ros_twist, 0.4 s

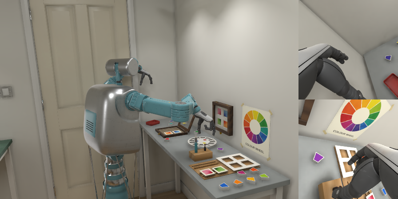R 418 -451 144, 0 1 -100, 45 -89 0, 47, tips 15 4 125, 15 89 126, 6 44 74. L 550 380 373, 0 0 -100, -100 0 0, 96, tips 15 12 123, 21 -106 124, 4 -106 125. Base. Camera -629 -1401 622, 55 81 -18, 82 -57 -5

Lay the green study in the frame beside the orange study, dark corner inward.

right_twist: {linear: {x: -0.140, y: -0.238, z: -0.078}, angular: {x: 0.00, y: 0.00, z: -0.96}}
right_gripper: {position: 0.048}
right_thumb: {thumb_x: 0.000, thumb_y: 0.000, thumb_z: 0.000}
right_index: {index_x: 0.000, index_y: 0.000, index_z: 0.000}
right_middle: {middle_x: 0.000, middle_y: 0.000, middle_z: 0.000}
left_twist: {linear: {x: 0.000, y: 0.000, z: 0.000}, angular: {x: 0.00, y: 0.00, z: 0.00}}
left_gripper: {position: 0.096}
left_thumb: {thumb_x: 0.000, thumb_y: 0.000, thumb_z: 0.000}
left_index: {index_x: 0.000, index_y: 0.000, index_z: 0.000}
left_middle: {middle_x: 0.000, middle_y: 0.000, middle_z: 0.000}
cmd_vel: {linear: {x: 0.000, y: 0.000}, angular: {z: 0.000}}
